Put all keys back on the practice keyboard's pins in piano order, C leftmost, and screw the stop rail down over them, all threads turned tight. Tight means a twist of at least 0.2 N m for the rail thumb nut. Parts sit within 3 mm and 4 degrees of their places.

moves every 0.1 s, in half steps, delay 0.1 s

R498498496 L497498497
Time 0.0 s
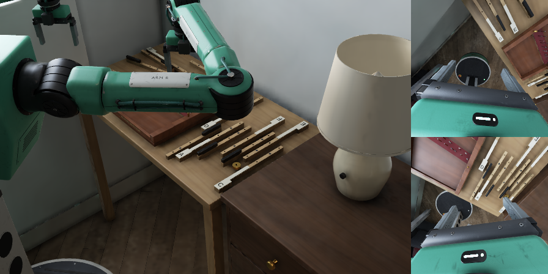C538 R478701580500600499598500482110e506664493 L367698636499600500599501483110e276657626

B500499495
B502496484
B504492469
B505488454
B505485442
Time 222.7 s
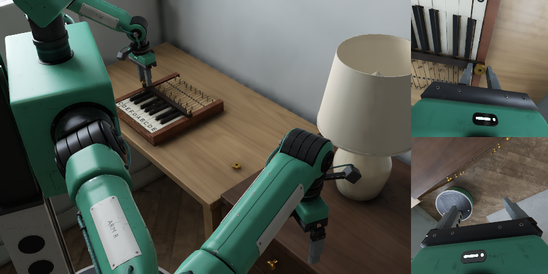C538 R535701415499600500533500405110e473666349 L431752654500600500428500569033e352649650

L498498499500392500500
L498498499500392500500
L500498500500390500500e497506500
L500498500500390500500
L498500499499390502500
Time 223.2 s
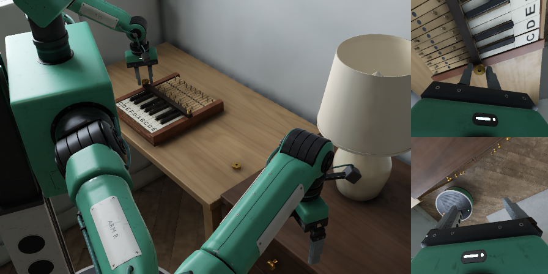C538 R535701415499600500533500405110e473666349 L431751654500600500403500475033e352649649

L498500499499392502500
L498498499500398500500
L497498500500436500500
L497498500
L498498499500496500500
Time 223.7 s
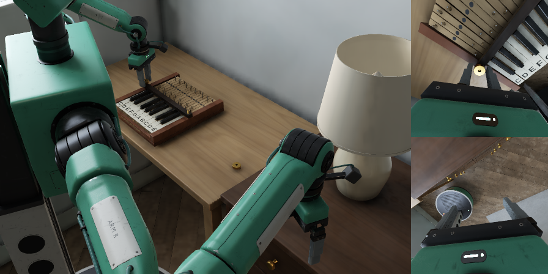C538 R535701415499600500533500405110e473666349 L431752654500600500459500409033e352649649

hold
hold
L498498499500518500486
L498498499500538500500
L498498499500568500500
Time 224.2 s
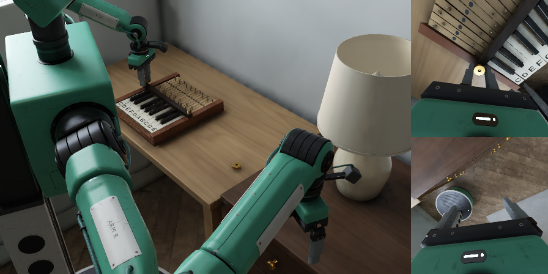C538 R535701415499600500533500405110e473666349 L431751654500600500449500414026e352649650

L500498500501596498500e496506499
L499498502501608498491
L499498502501610498500
L499498502501610498500
L500498500501608498500
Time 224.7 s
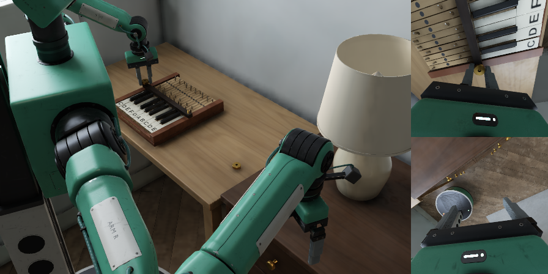C538 R535701415499600500533500405110e473667349 L431752654500600500400500494026e352649649

L500498500501608498500
L500498500501610498500
L500498500501610498500
L500498500500608497500
L500498500500608497500
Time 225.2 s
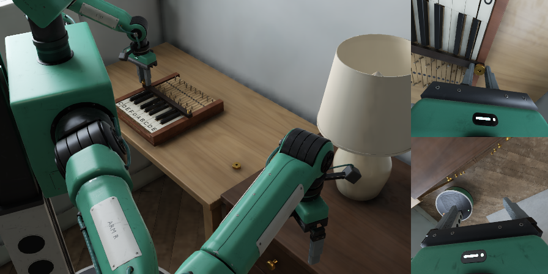C538 R535701415499600500533500405110e473667349 L431752654499600500442500582026e352649650

L500498500500610497500e496506499
L500498500501610498500
L500498500501610498500
L500498500500610497500
L500498500501610498500
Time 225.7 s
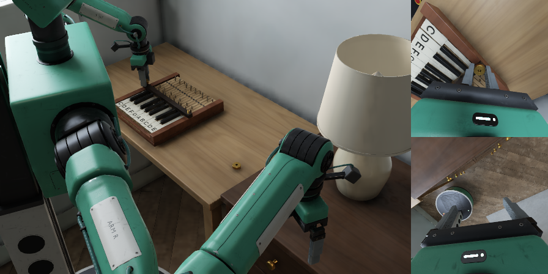C538 R535701415499600500533500405110e473667349 L431752654500600500540500592026e352649650

L500498500501610498500
L500498500501608498500
L500498500501610498500
L500498500501610498500
L500498500501610498500
